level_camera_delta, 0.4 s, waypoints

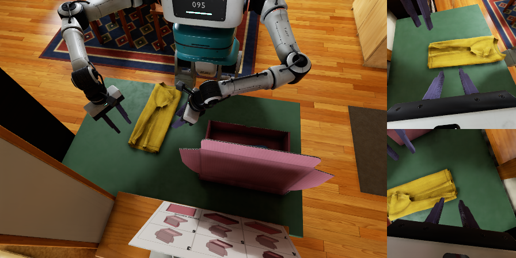R -325 768 452, 15 98 -9, -70 4 -72, 46. L -106 782 481, -51 85 14, 25 -1 97, 47. Base. Camera 903, -4 87 49, 100 5 0

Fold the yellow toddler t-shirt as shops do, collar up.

R506571481498445492499 L395560425505505501500 B500500500
